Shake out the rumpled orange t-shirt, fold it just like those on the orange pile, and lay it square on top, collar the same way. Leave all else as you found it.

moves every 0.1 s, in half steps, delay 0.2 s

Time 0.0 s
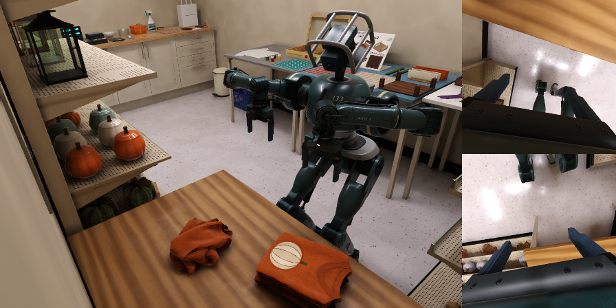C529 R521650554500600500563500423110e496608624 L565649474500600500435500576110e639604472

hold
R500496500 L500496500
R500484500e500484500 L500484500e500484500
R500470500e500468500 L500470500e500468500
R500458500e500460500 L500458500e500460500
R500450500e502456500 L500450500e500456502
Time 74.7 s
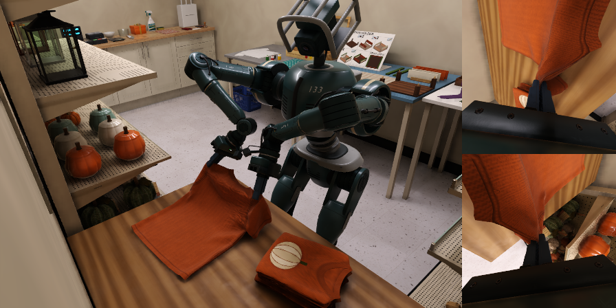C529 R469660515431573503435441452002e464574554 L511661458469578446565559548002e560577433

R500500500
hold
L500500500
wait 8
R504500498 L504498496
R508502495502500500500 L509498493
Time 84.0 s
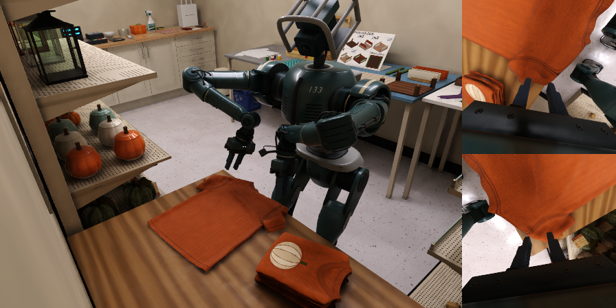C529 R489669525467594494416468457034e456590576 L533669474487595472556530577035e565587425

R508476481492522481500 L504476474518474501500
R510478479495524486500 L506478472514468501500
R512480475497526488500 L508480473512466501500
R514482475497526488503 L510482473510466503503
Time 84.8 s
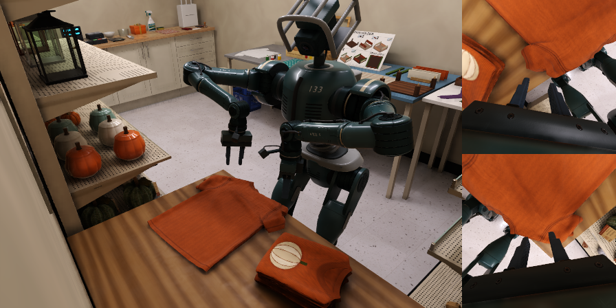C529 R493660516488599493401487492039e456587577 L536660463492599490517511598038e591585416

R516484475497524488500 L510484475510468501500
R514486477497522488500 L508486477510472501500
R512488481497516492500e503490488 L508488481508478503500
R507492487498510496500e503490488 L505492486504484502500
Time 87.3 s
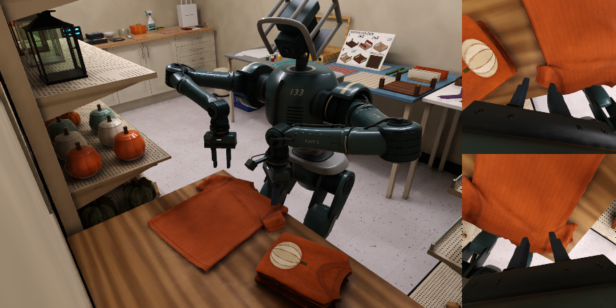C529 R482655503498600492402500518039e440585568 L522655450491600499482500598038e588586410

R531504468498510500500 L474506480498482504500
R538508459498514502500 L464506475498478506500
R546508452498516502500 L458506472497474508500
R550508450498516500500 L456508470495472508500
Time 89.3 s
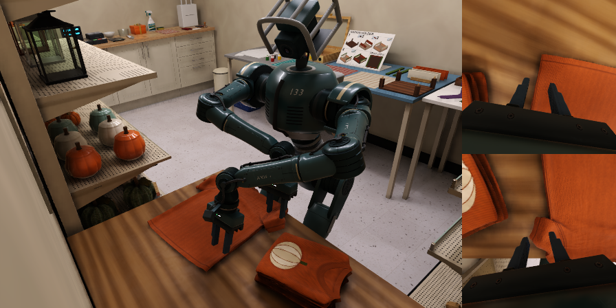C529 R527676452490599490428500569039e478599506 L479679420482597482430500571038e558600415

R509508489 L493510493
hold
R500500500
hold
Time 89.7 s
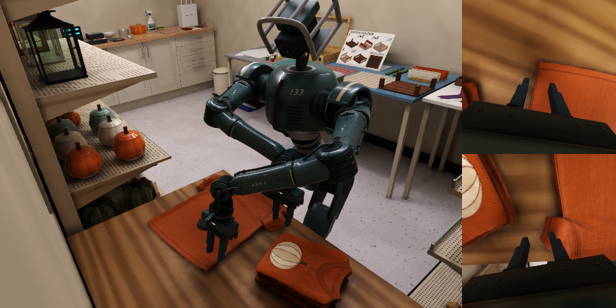C529 R529678450490599490430500571039e482601504 L477681419482597482430500571038e556602416

hold
R498502504 L498502498
R495506508 L498504498
R493510511 L498508498
R493512515 L498510496
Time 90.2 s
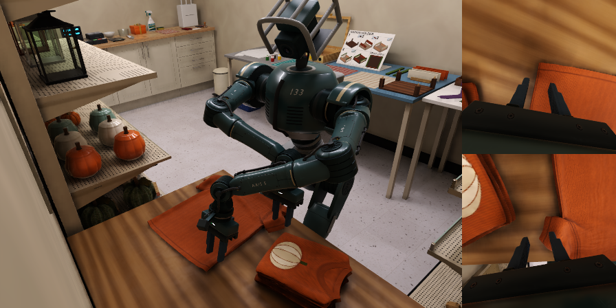C529 R528679451490599490430500571039e481601504 L477681419482597482430500571038e556602416

R495516514 L500512496502500502500
R495520508 L500514496e500498500
R498522504 L500514498500500500500e498498502
R500522502 L498510500
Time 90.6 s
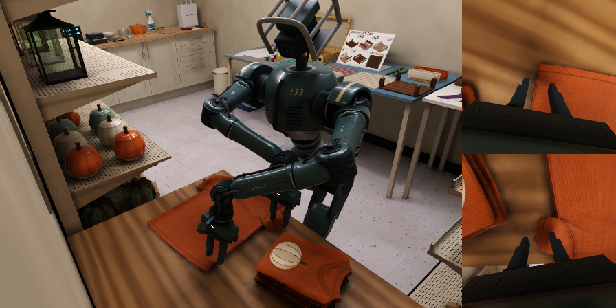C529 R527682453490599490430500571039e479603505 L477684418481597482430499571038e556603416

R502518500 L500508500
R500512500 L500506500
R500506500 L500504500
R500502500500500498497
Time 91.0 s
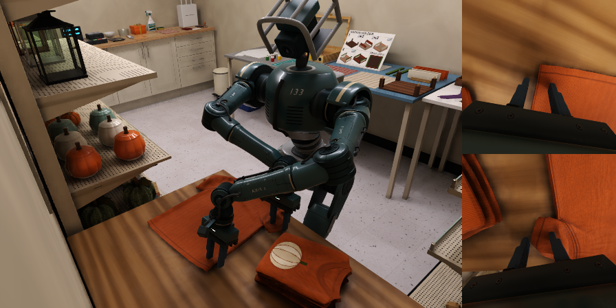C529 R527686454490599490430500571039e480605505 L477685418481597482430500571038e555604416

hold
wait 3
L500502500
R498502500500500500503 L500504500
R498504500 L498504500
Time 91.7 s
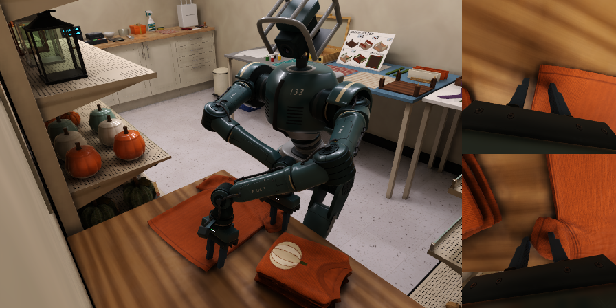C529 R527686454491599490430501571036e480605505 L477686418481597482430500571038e555604416

R500506498 L498504500
R500506498500500500497 L498506500
R500506500 L500506498
R498506502500500500495 L498504500500500500494
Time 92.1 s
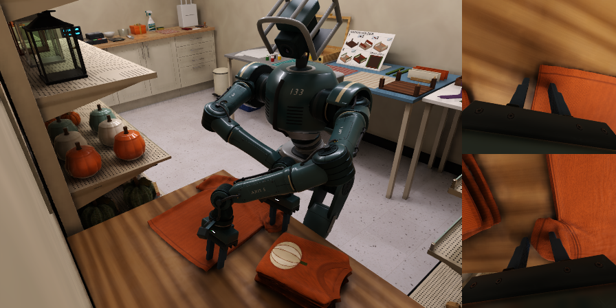C529 R527687453491599490430500571037e480606505 L477687418481597482430500571038e555604416

R498506504 L496506502
R496504504500500500494 L496506502500500500492
R494504505 L496506504
R494506505500500500494 L496506504500500498494
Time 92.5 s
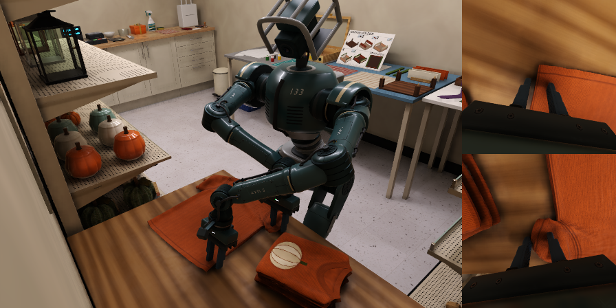C529 R527687454490599490430500571028e479606505 L476687418481597482430499571028e554605417

R494506505 L496506506
R496504504500500500494 L498506504500500500494
R494506505 L496506504
R494506505500500500493 L496506504500500500493
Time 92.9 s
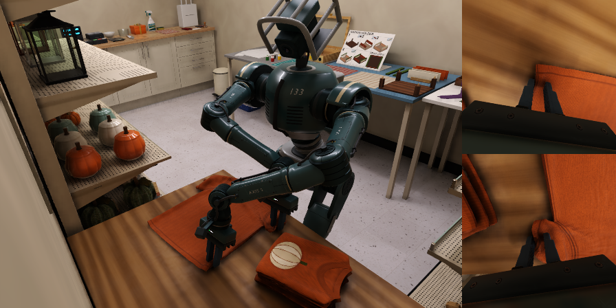C529 R526687455490599490430500571016e478606506 L475687419481597482430499571016e553605417

R491504509500500500493 L493506507500500498493
R493506507 L496506506
R496506504500500500495 L498508504500500500495
hold
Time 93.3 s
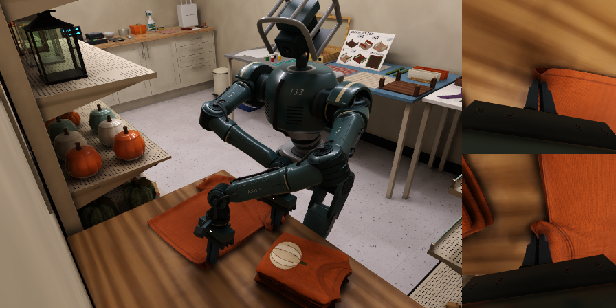C529 R525687456490599490430500571003e477605507 L474687420481597482430500571004e552605418

L500506500
hold
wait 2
R496488502 L500498502
R494470505 L500490502498500498500
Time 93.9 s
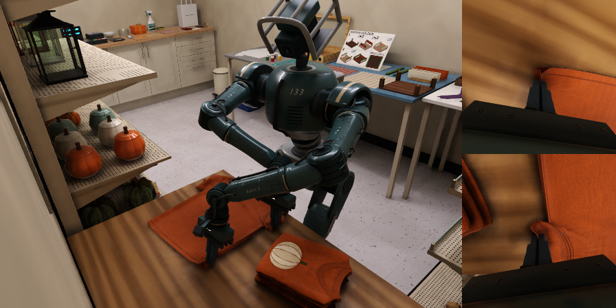C529 R524687456490599490430500571002e477605507 L473687420481597482430499571002e552605418

R491460507 L498482502
R491460511 L494478505
R487462513 L491480507
R483466517502500500500 L491484509
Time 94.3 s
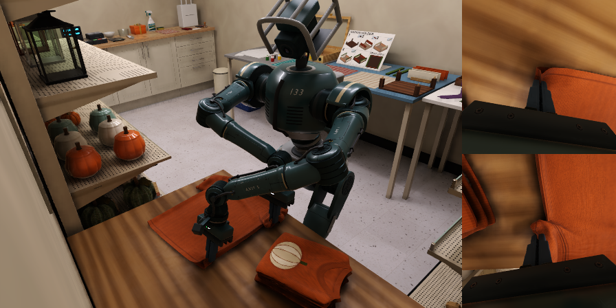C529 R523681458490599490430500571002e473600509 L473684421482597481430500571002e551604418

R480468520 L491484511
R478470522500500500500 L489484511
R474472526496500496500 L487486513496500496500
R472476528493500493500 L487488513493498491500
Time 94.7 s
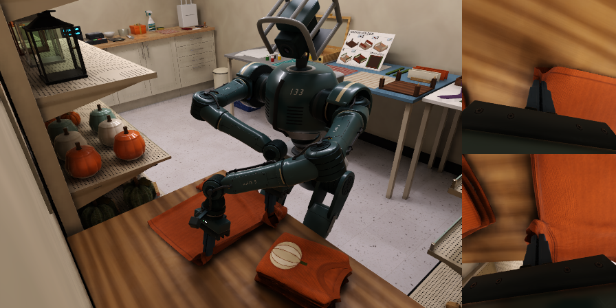C529 R518672462490599490430500571002e468595513 L471680423482597482430500571002e550602419

R470480528491500491500 L485490515489498489500
R469484530489500489500 L485492515489500489500
R469490532489500487500 L485494515489500489500
R467492533489500489500 L485496517489500489500
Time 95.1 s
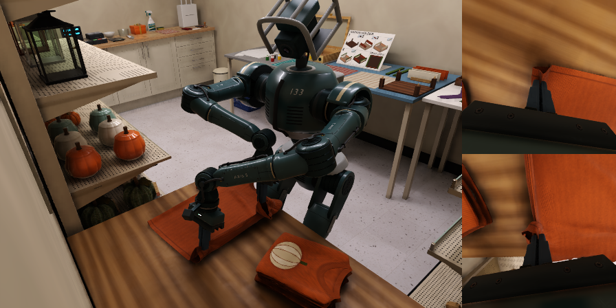C529 R512667469497599483430510571002e457593523 L467678427489596475430511571002e542601424

R467496533489500489500 L485498517487500489500
R467502533489500489500 L485500517487500489500
R469506534489500489500 L485502517489500489500
R469508532489500489500 L485504517489500489500
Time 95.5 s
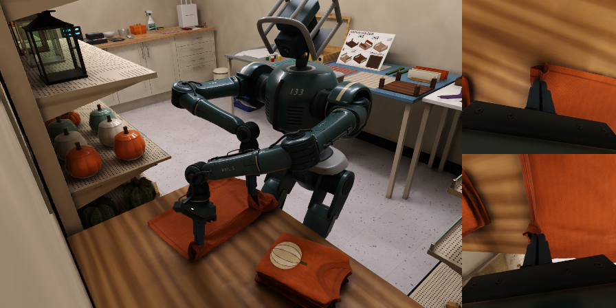C529 R505666475505597476431521570002e447594538 L464677430496594467431521569002e534601432

R471512530489500487500e472514574 L485506515489500489500
R474516528489500487500 L487506515487500489500
R476518526489500489500 L487508513487502489500
R476522522489500489500 L487510511489502489500
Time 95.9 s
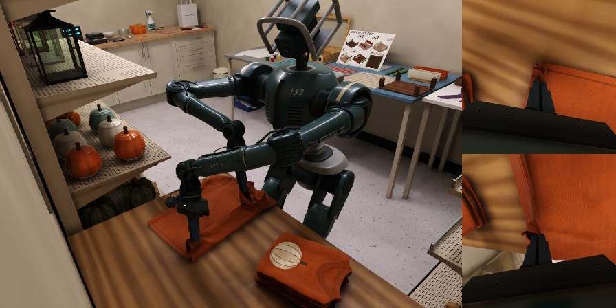C529 R499669482513594467434533567002e441598554 L461678433504591459433533567002e526603441

R478526520489500489500 L491512509489500489500
R480528518489500489500 L491512509487500489500
R485528515487500489500 L493514509489500489500
R489530511487500489500 L494514505489500489500
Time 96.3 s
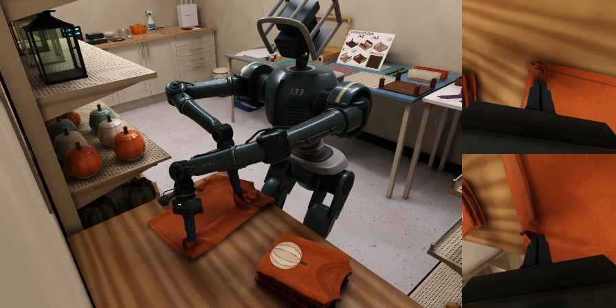C529 R494674487521589460437544564002e438604568 L458680436512586451437545564002e520608451

R493532507489500489500 L496514504489500489500
R494532503489502489500e504520522 L498512502489500489500
R496520502e501508512 L500508502493500493500
R500506500498500498500e500504506
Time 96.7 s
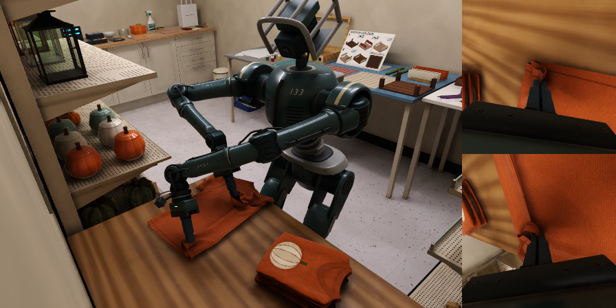C529 R491682490529582451442556559002e439610577 L457683437520580443442556559002e517614463

hold
L500500500
hold
hold
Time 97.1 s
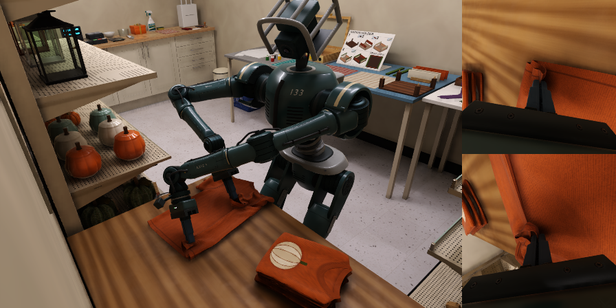C529 R491682490530581450443557559002e439610577 L457684437521579443442557558002e516615464

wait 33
R498500502
R496500502 L498500502
R494498503 L496500504
R491500507 L496500506
R491500509 L495500508
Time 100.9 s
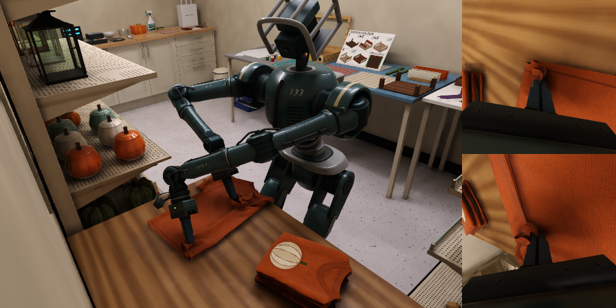C529 R490682490530581450442557559002e439610578 L457684437521579443442557558002e516615465

R491500507 L493498507
R491500507 L493498507
R491500507 L496500506
R494500505 L496500504e503514510
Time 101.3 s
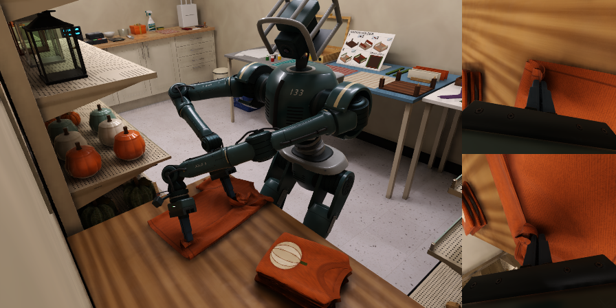C529 R488682492530581450442557559002e439609581 L455683439521579443442557558002e515617469

R496500504 Le504516504
R498500502
L500500500
hold
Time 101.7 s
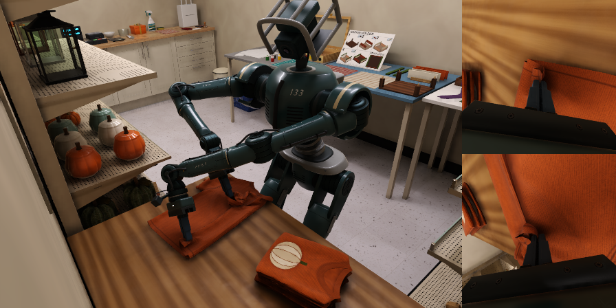C529 R487682493530581450443557559002e439609582 L455684439521579443442557558002e515619471

hold
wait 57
R500498500498500500520 L500498500500500500520
R500496500 L500496500
R500496500 L500494500500502500500
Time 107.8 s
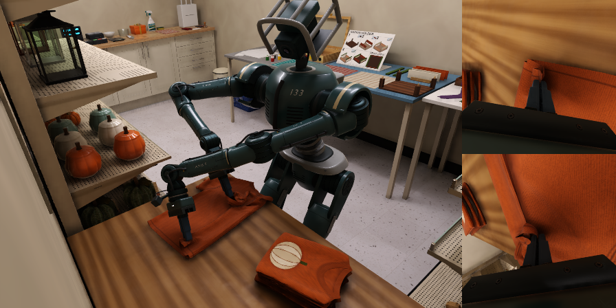C529 R487682493530581450442557559003e439609582 L455684440521579442442557558002e515619471

R498496502 L500496502
R498494504 L496496504502500502500
R495492508 L491494507505500506500
R491488513 L489488511509500511500
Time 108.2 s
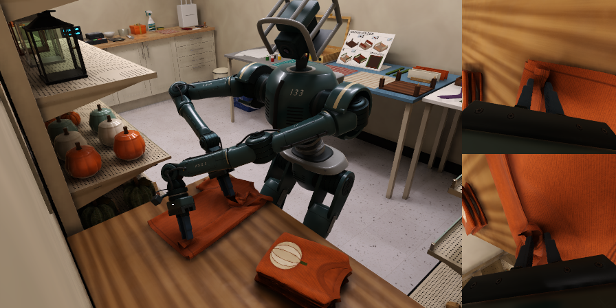C529 R487681493530581449443558558022e439608583 L454682440520580443443557559022e516618469

R486484519 L487484513513500511500
R484478523 L485480517515500513500
R484474523502498500500e503474532 L484476519515500515500
R489478517506498504500e501474516 L497476516513500511500
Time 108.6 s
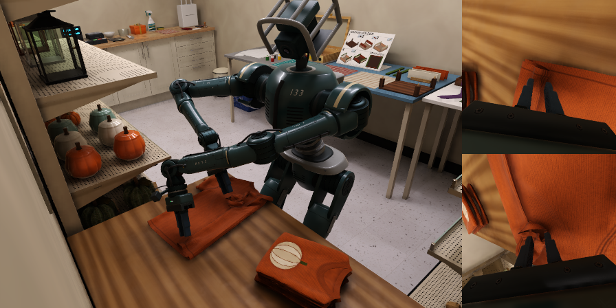C529 R484677497530581449443558558022e440606589 L451679443512586450438546564022e517614461

R489482513507500509504e500480504 L513476513511498507504e520490449
R487480515513500513500 L529472516513498507500
R484474519519500518507 L538464521517498509506
R480472518520500520500 L546460524519500512500
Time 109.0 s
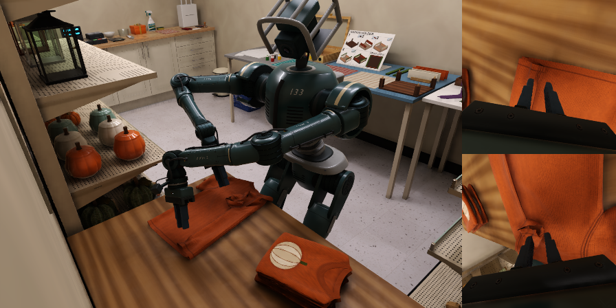C529 R482673501526584453440552560026e440600591 L453674446507590458435536567026e522611449

R475474516518500520500 L554462525521500510500
R471478508513500517500 L562470521518506505500
R468482501509500513503 L569478518512512501500
R464486495507502511500 L573486514508514499500e548492452
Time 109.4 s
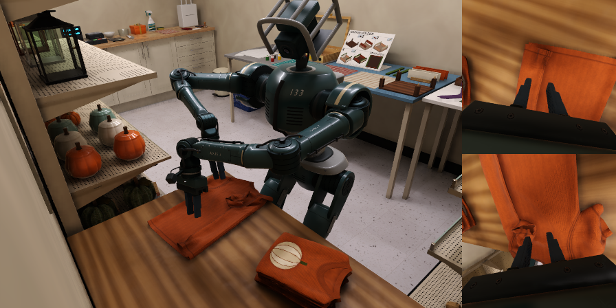C529 R476667504512593466433533567030e440594589 L465665452498596472434519572030e533609433

R462490493505502512500 L575490514508514499504
R464492493505500512500 L575490514508514499500
R463490491507500513500e497480488 L575490514510516499500
R463490491507502511500e499480482 L575490514510516499500
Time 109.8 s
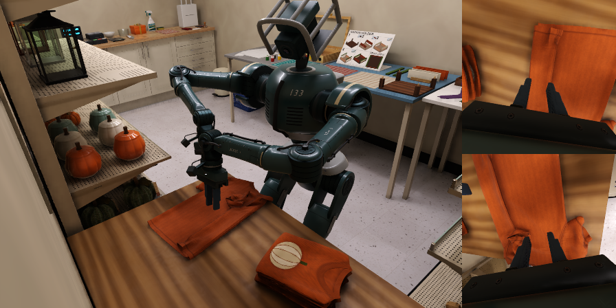C529 R469664503504595470431525568033e440591587 L480662455495597478441515579034e545608423

R462490493505502510503 L575490514508514499500
R462490493505500512500 L573490514508514497500
R462488493505500512500 L575490514508516497504
R465488491505500512500 L575490514508514499500
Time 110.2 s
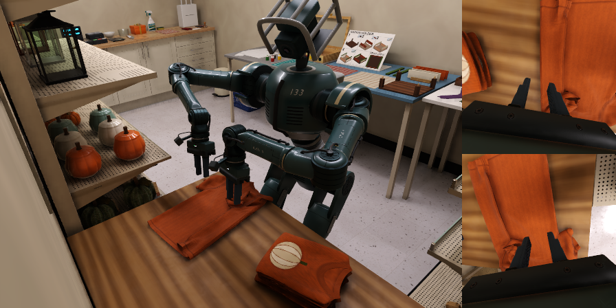C529 R460662502496597474430516570036e440588584 L496659458493599485450509586034e557608416

R464490493505500512500 L573490514510514499500
R464490493505502510500 L571490514508514499500
R468492493505502508503 L563490511506512499500
R476494496503500508500 L550492508506510499500
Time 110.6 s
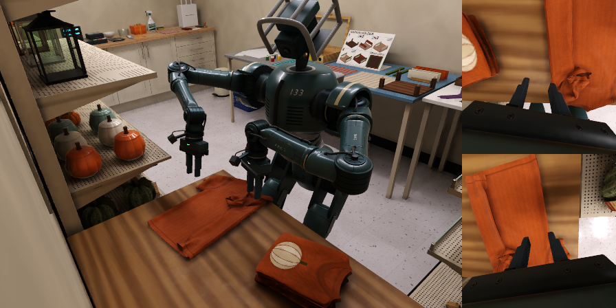C529 R452659500487597478429506570036e440586581 L513657462492599493461504592038e570608411

R482494497503500506500 L534496507504506498500
L516498503502502500500
R498500500
L500500500
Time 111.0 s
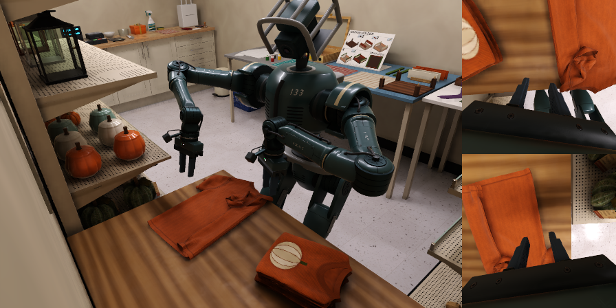C529 R448658499482597481429501571039e440585579 L522655464492600497466500594038e577608410

hold
R500500500
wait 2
R496502496 L496504504500508500500
R491506491 L491506509500514498500
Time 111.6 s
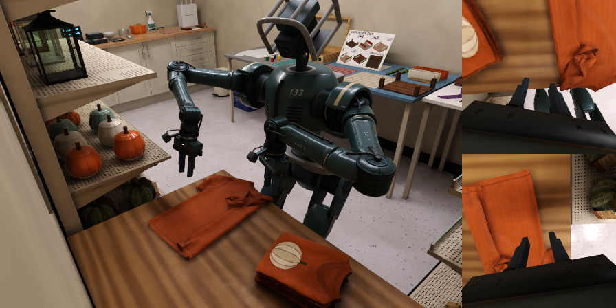C529 R448658499482597481429501571039e440585579 L522655464492600497466500594038e577608410

R485508485 L485510515500520498500e476496504
R482510480e499498482 L478514518500528498500e469500507
R480512478 L476516522498532498500
R478514476 L474518522498534498497
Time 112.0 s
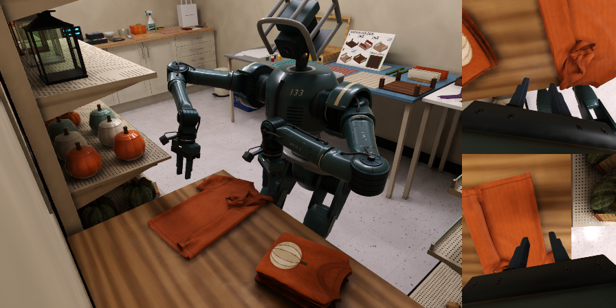C529 R444660495482597481430501571039e440586577 L518658467493600498485501599038e572608411

R478516476 L474520522500536498500
R478512476 L474518524500536498500
R478512476 L474518524500534498500
R478514476 L474518524500534498500
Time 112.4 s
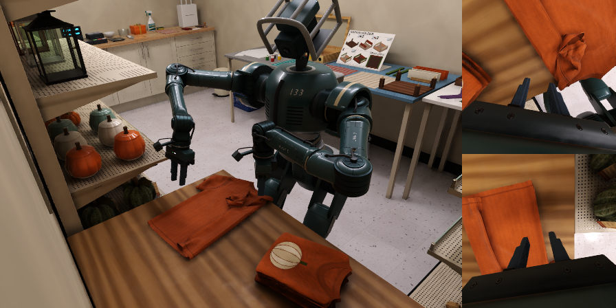C529 R440663491482597482429500571039e439587572 L513662471494600499509501600035e563611413

R478514476 L474518524498536498500
R478514476 L474516524498536498497
R476512476500502502500 L474518524500536498500
R478514476 L474518522500534498500
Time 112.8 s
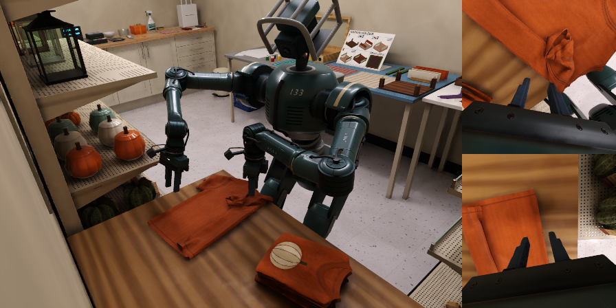C529 R435666485482597482429501571039e439590567 L508666477496600500536501593032e555612417

R478514476 L474518522500534498500
R476514476 L474518524500534498497
R476514476 L474518524498536498500
R478512476 L476516522498534500500
